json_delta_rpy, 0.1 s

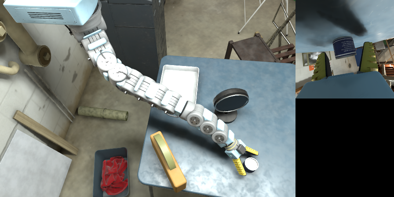R 898 -367 744, 72 -39 -58, 47 88 0, 91. Camera 607 -733 1888, -19 49 -85, 98 19 -11

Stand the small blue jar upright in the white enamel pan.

{"arm": {"position": {"x": 2.8, "y": -1.7, "z": -2.0}}}
